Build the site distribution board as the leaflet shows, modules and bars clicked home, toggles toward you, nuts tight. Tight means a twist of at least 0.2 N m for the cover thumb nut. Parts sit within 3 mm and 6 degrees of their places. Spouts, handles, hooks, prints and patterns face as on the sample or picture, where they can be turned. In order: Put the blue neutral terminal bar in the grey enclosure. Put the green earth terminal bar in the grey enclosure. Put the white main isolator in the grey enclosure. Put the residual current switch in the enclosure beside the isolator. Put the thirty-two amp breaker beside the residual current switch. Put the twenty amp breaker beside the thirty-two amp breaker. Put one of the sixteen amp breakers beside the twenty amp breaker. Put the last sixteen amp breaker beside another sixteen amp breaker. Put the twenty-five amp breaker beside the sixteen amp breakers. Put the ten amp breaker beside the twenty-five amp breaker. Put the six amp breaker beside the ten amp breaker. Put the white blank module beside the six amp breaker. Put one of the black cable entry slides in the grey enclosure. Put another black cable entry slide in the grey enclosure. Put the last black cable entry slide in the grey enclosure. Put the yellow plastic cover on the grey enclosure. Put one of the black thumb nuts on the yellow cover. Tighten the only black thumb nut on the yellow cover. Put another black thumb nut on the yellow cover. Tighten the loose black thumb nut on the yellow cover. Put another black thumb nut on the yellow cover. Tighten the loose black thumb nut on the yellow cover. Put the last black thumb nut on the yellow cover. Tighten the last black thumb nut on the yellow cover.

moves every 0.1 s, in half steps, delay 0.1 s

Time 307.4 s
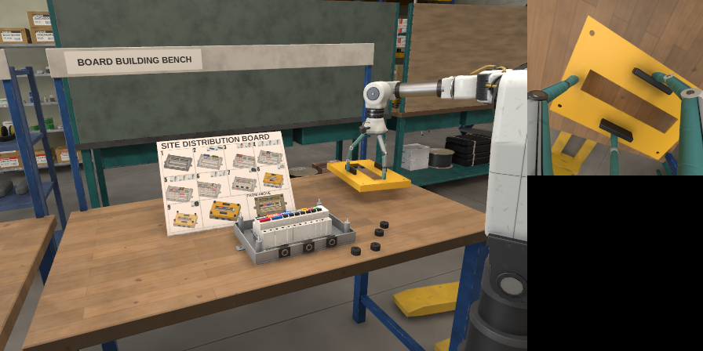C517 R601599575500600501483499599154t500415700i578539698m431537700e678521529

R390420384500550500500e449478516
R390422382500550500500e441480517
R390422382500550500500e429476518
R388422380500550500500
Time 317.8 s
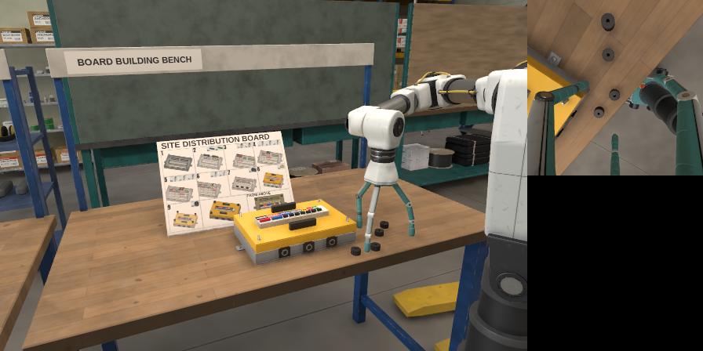C517 R577612469500600499548500412126t500448703i568539704m432539704e636525534

Rt500528496i470483503m530483503
Rt500518497i477487500m522487500
Ri482490498m517490498
Ri488493497m511494497
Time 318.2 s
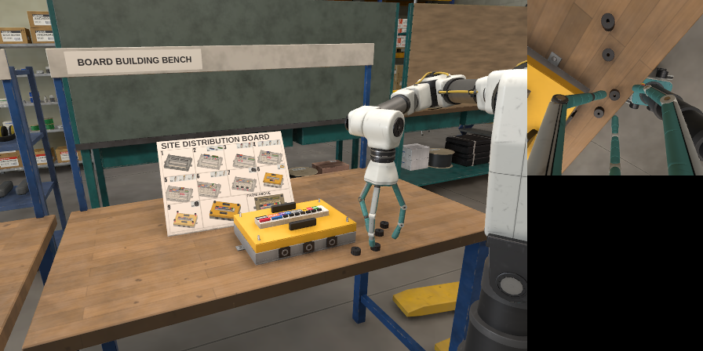C517 R577612469500600499548500412056t500475699i534520706m466520706e636525534

Ri490494496m509495496
Ri491495495m508495495
Ri494496496m507496496
hold
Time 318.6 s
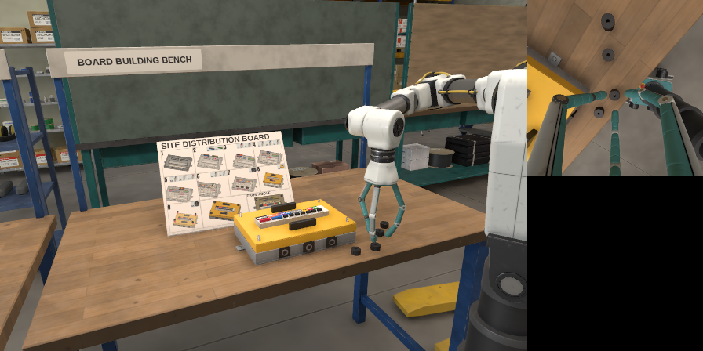C517 R577612469500600499548500412037t500476699i521512700m478513700e636525534

hold
R500502497
R498510496
R498522496501502498500
R498532496e496512499
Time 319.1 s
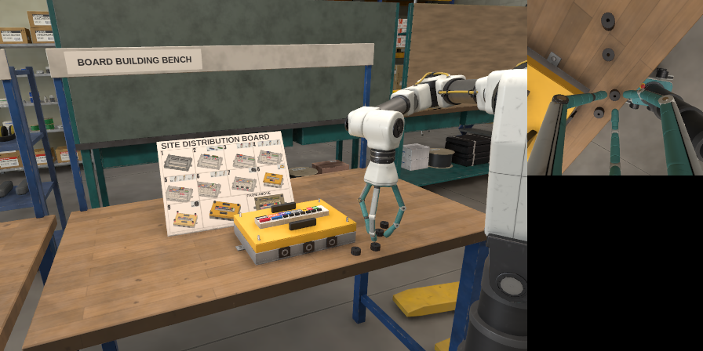C517 R577614469500600500548500412036t500476699i521512699m479512700e636526534

R498538496e497514500
R500538497
R500530497
R500520497
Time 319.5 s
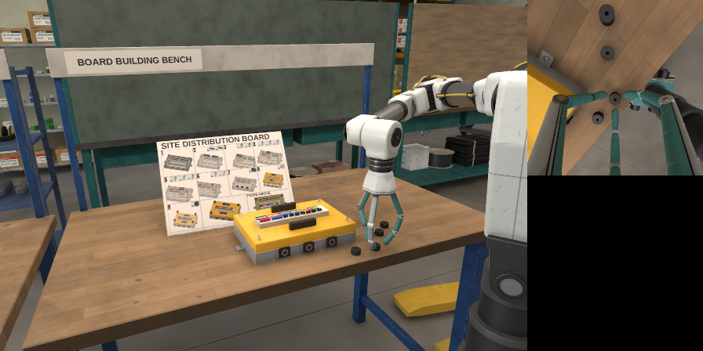C517 R577620469501600500547500412036t500476699i521512699m479512700e634529533

hold
R500504497
hold
hold
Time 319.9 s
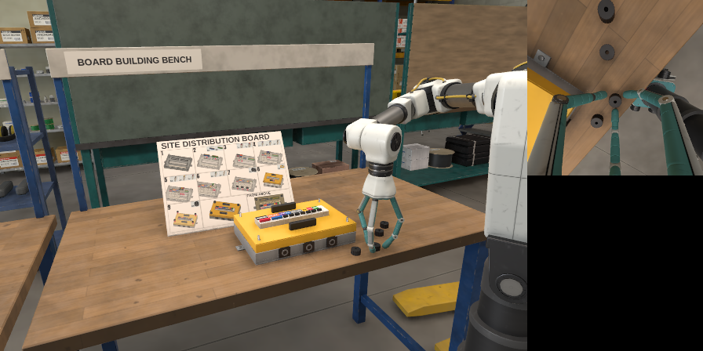C517 R577621469501600500547500412036t500476699i521512699m479512700e634529533

hold
Rt500502500i498499500m503498500
Rt500505500i496498500m505497500
hold
Rt500505500i496498500m505497500
Rt500505500i496498500m505497500
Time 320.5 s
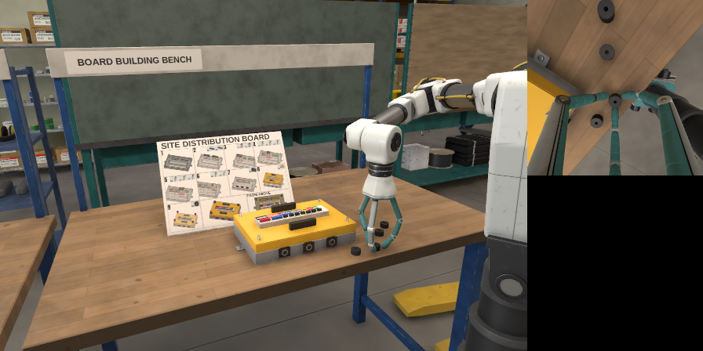C517 R577621469501600500547500412026t500480699i517510699m483510700e634529533

Rt500505500i496498500m505497500
Rt500502499i497498499m504498498
Rt500508497i489493496m511493495
Rt500514495i482489493m519489492
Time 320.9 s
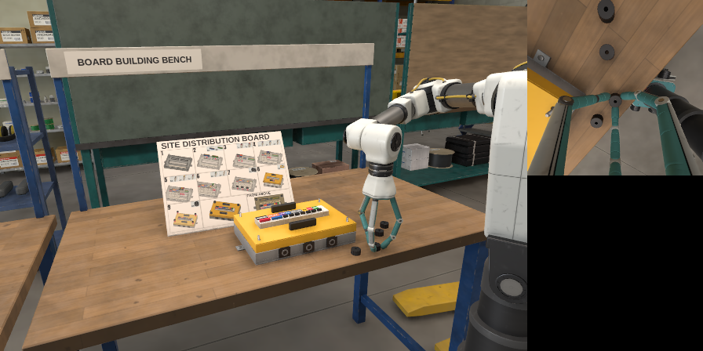C517 R577621469501600500547500412022t500483699i516509700m486508700e634529533

Rt500517494i479488491m520488491
Rt500516494i480489492
Rm519487492
Rt500515495i481488492
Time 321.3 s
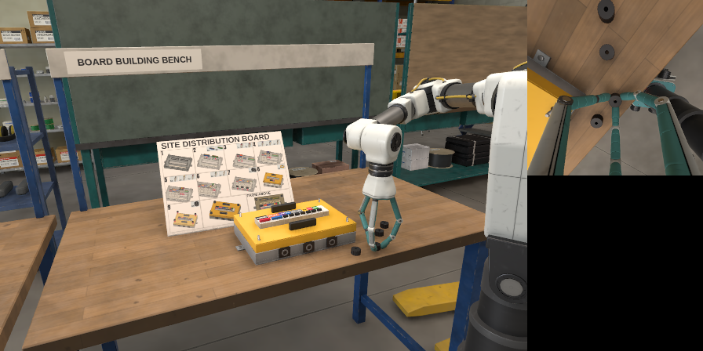C517 R577621469501600500547500412019t500484698i514509699m487508699e634529533

hold
hold
R500486497
R500470497
R496440499502498501500
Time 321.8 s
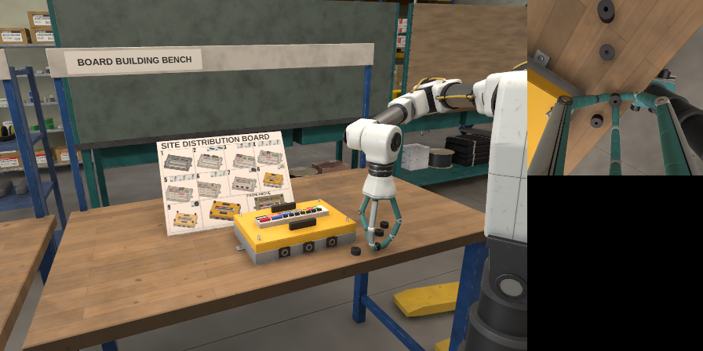C517 R577621469501600500547500412019t500484698i514509699m487508699e634529533

R490412500502492501500
R473390504500480500500m518486492e499440502
R454380510500464500500
R424392519500444500500
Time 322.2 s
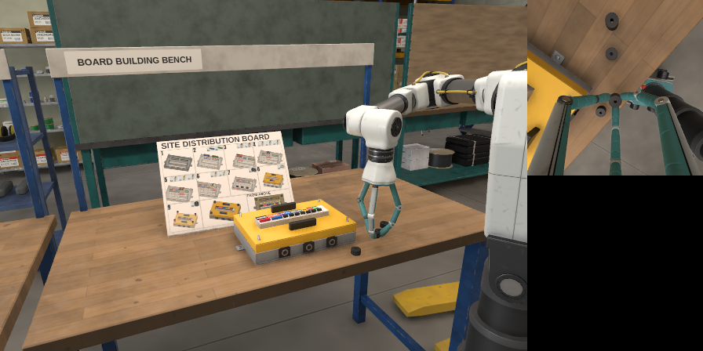C517 R575608470500600500552500415019t500484699i514509699m487508699e633521534

R399412527500424500500
R376442534500408500500
R360466537500396500500
R351482540500388500500e412494476
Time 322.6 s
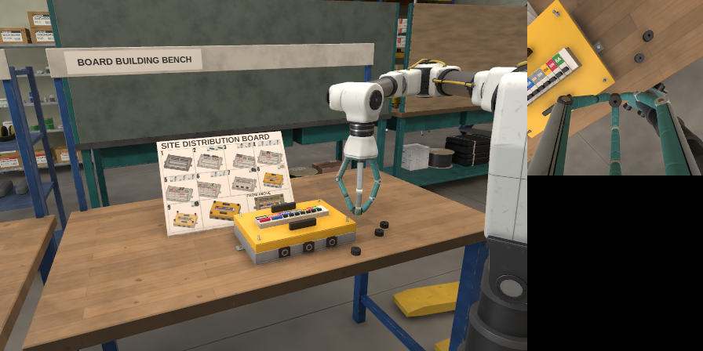C517 R559595474500600500581500442019t500484699i514509699m487508699e623516532

R348490540500384500500
R345492540502382501500
R347496542500382503500
R346496543500382503500
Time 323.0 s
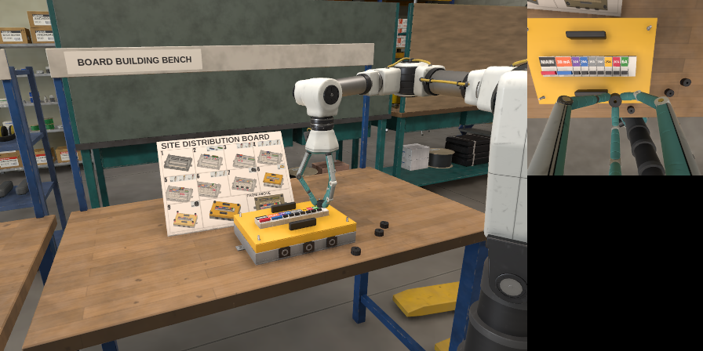C517 R535593481501600500600499500019t500484699i514509699m487508699e608516527

R346496543500382503500
R346494543500382503500
R347496542502382504500
R351502540502386504500
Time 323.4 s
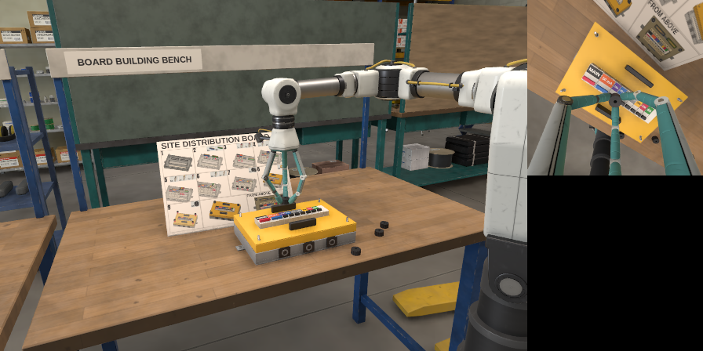C517 R511593488501600499581499559019t500484699i514509699m487508699e591517518

R360510537502392504500m518485492
R383522532500410503500
R409532525500428503500
R442536515503454502500
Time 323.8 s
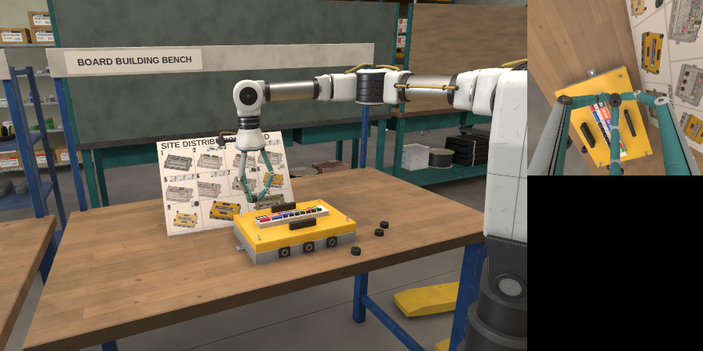C517 R490595494501600499538501593019t500484699i514509699m487507699e576520505

R470534509503472502500
R488522503
hold
R500504497
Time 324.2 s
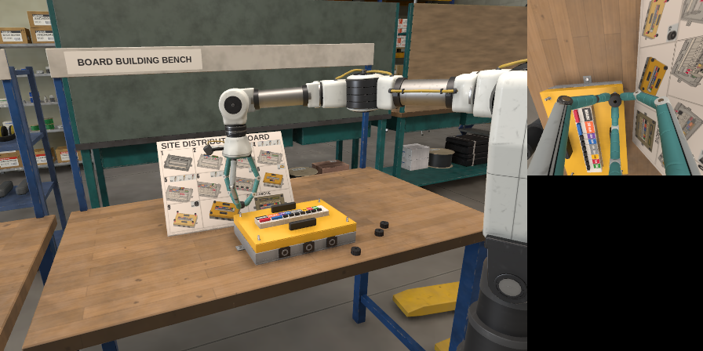C517 R484600496500600500522500597019t500484699i514509699m487507699e573522502

Ri481487492
hold
hold
hold
R501500496
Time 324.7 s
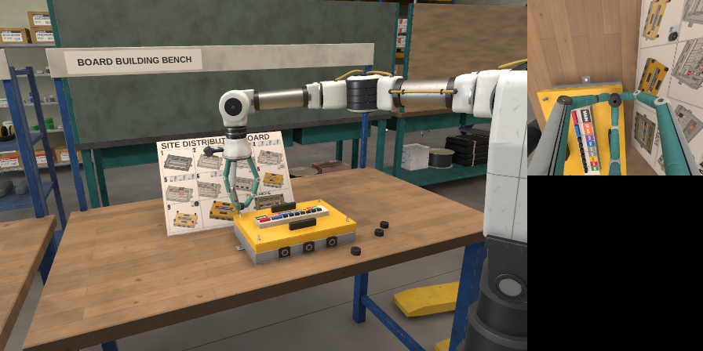C517 R484600496500600500522500598019t500484699i514508699m487507699e573522502

R501502496
R501506496
R501508496
R501510496
R501512496
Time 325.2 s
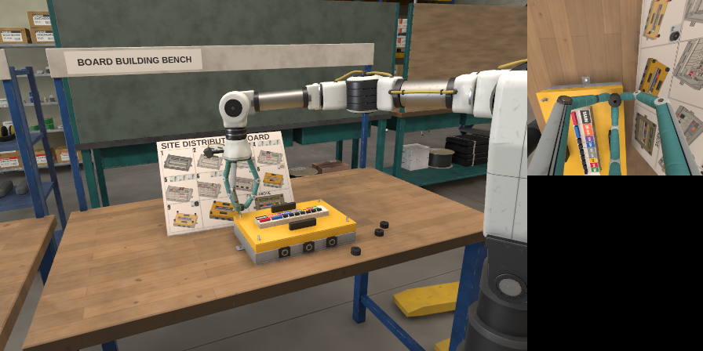C517 R484601496500600500522500598019t500484699i514508699m487507699e573523502

R501512496
R501512496t500515495i482486491m518486492
R500510497
R500510497
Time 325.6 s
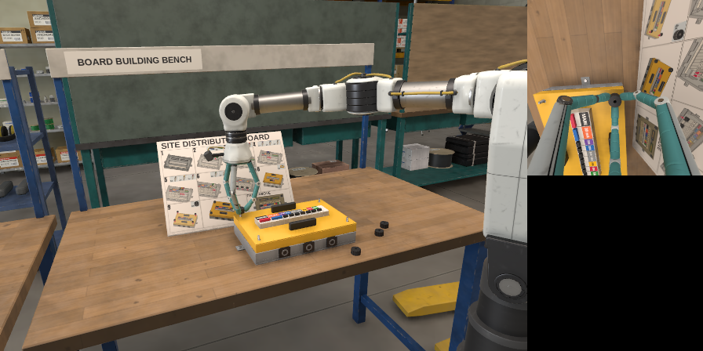C517 R484604496500600500522500598019t500483699i514508698m487507699e573524501

R500510497
R500508497
hold
hold
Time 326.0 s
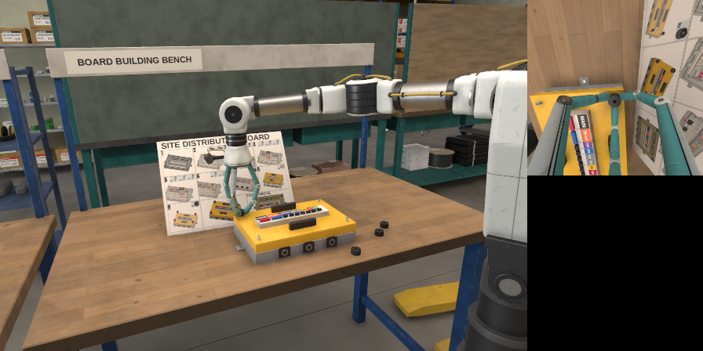C517 R484605496500600500522500598019t500483699i514508698m487507699e573525501

R501498496
hold
hold
R501498496500528500500
R501498496500558500500
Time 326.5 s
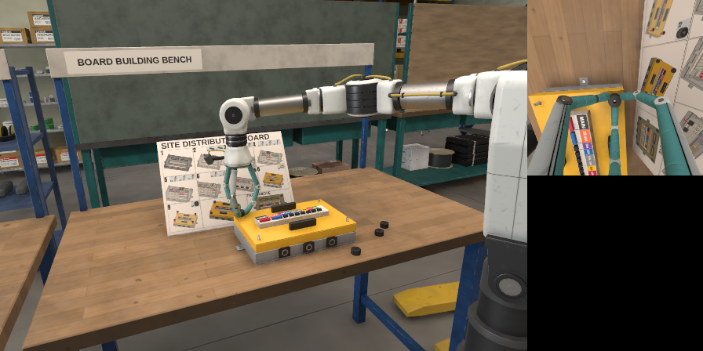C517 R484606496500600500524500597019t500483699i514508698m487507699e573525501

R501496496500596500500
R501496496500624500500
R500496497500642500500
R500496497502650501500
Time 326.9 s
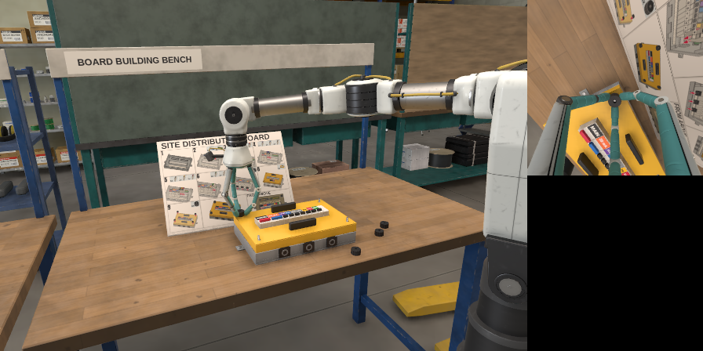C517 R484606496500600500574500568019t500483699i514508698m487507699e573525501

R500496497502652501500
R500496497502654501500
R500496497500654500500
R500496497500654500500
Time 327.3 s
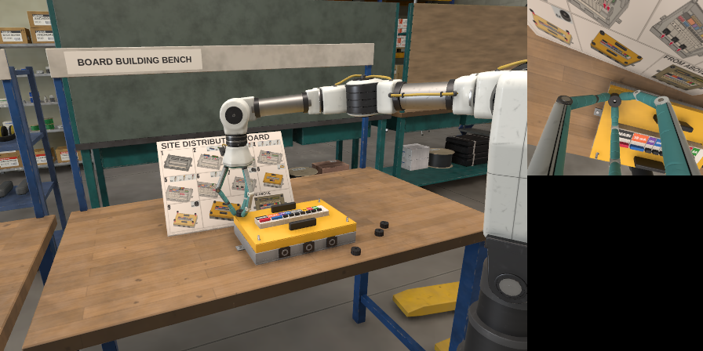C517 R484606496500600500600500492019t500483699i514508698m487507699e573525501

R498496499500654500500
R500496500500654500500
R500496500500654500500
R500496500500654500500i482487492m517485492
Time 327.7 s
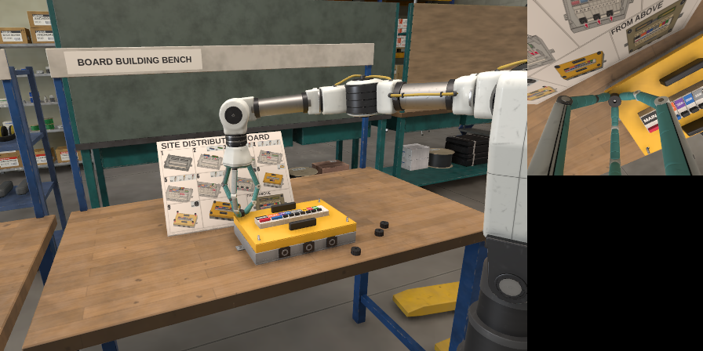C517 R484606495500600500562500422019t500483699i514508698m487507699e573525501

R500496500501654498500
R501496498501656498500
R503496500501656498500
R503496500500654500500
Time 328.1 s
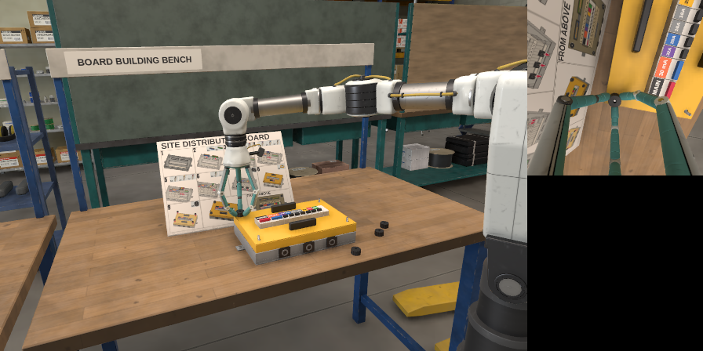C517 R484606495500600500484500401019t500483699i514508698m487507699e573525501

R503496500500654500500
R503496500500650500500e497494498
R503496500500636500500
R504496498501612498500
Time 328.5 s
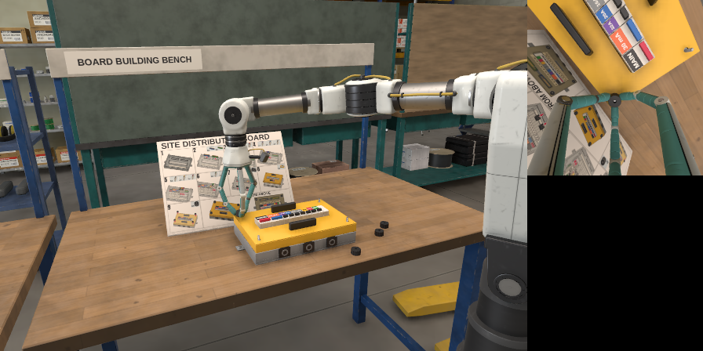C517 R483606496500600500418500443019t500483699i514508698m487507699e573524501

R504496498500574500500
R504496498500540500500
hold
hold
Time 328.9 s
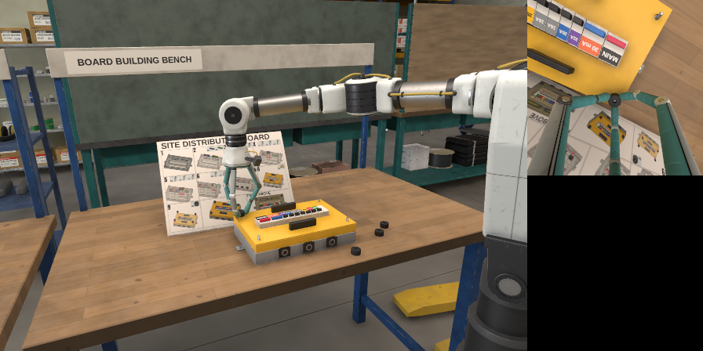C517 R483606496500600500404500472019t500483699i514508698m487507699e573524501

hold
hold
R502496497501494498500t500512496i487490494m513488494
R502496497501486498500t500504499i495497498m504496498
R502496497501468498500t500499500i501500500m499500500
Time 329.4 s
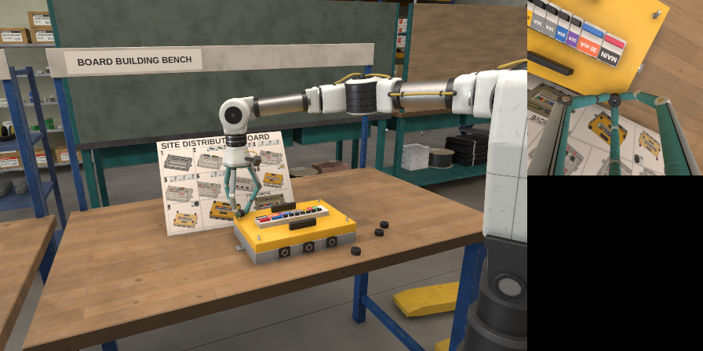C517 R483606496500600500404500472020t500483699i514508698m487507699e573524501

R502496497500446500500t500499500i501500500m499501500
R502498497500414500500t500498500i502500500m499501500
R502498497500384500500t500498500i502500500m499501500
R502498497500364500500t500497500m498501500
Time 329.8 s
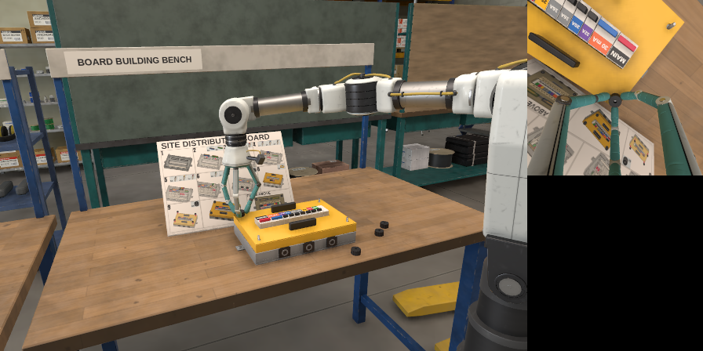C517 R484605496500600500417500444025t500481699i517509699m484508699e573524501

R501498496500354500500t500499500m499501500
R500498497500350500500
R500498497500348500500m499501500
R500498497500348500500t500499500i501501500m498501500
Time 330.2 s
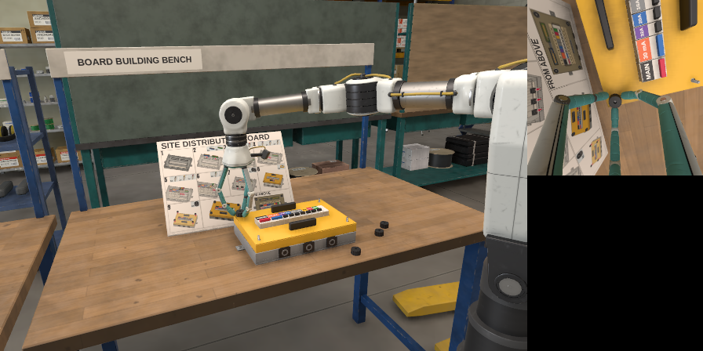C517 R484606496500600500480500402027t500479699i518510699m483510699e573524501

R501498496502348501500m498501500
R501498496502348501500i501501501m499501500
R502498497502348501500t500499501i501501501
R501496498500348500500
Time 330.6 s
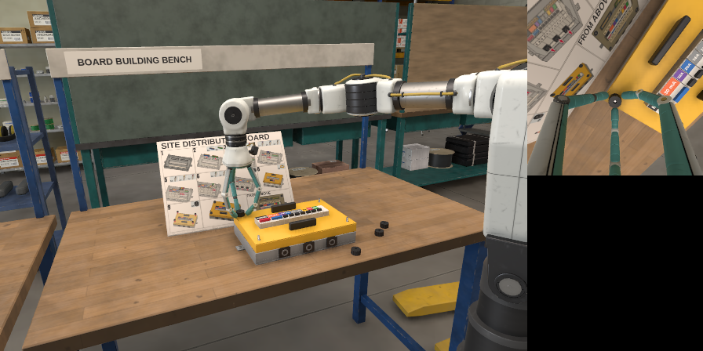C517 R484606496500600500558500419031t500478699i519511699m481511700e573525501

R501498498500348500500
R500498497500348500500
R501498496500348500500
R501496496500348500500
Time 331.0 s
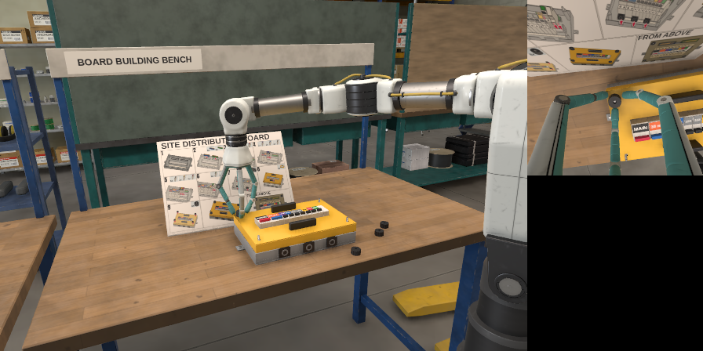C517 R484606496500600500599500487032t500477700i519511700m481511700e573525501

R501496496500348500500
R501498496500348500500
R501498498500348500500
R501498498500350500500
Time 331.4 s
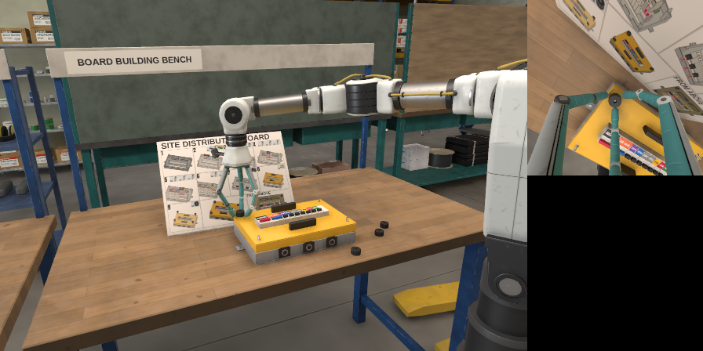C517 R484606496500600500577500563032t500477700i519511700m481511700e573525501

R501498498500350500500
R501498498500348500500
R500498497500348500500
R500498497500348500500
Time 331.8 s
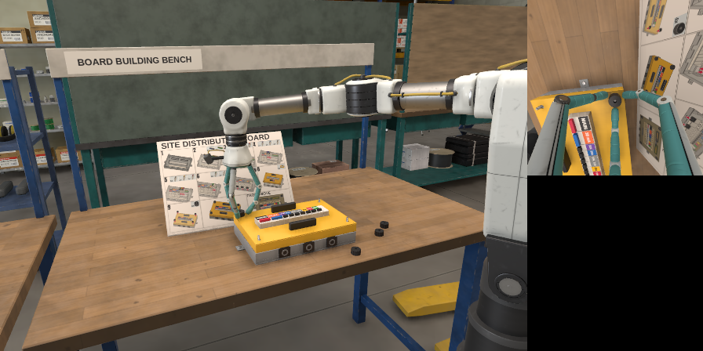C517 R484606496500600500507500600032t500477700i519511700m481511700e573525501

R501498496500352500500
R501498496500368500500
R502498497500386500500
R501498498500402500500
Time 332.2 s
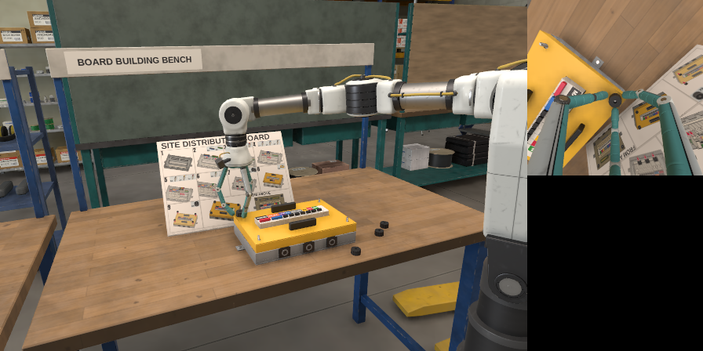C517 R484606496500600500436500577032t500477700i519511700m481511700e573525501

R501498498500412500500
R500498497500438500500
R501498496500464500500
hold
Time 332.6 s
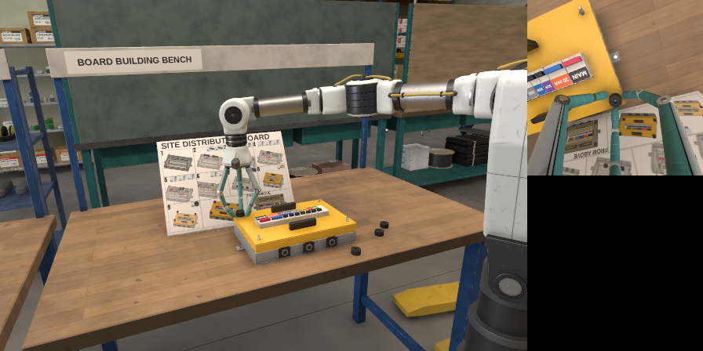C517 R484606496500600500409500542032t500477700i519511700m481511700e573525501

hold
hold
hold
R501496498500504500500t500504500i497498500m503499500
R501496498500508500500t500506500i495497500m504498500
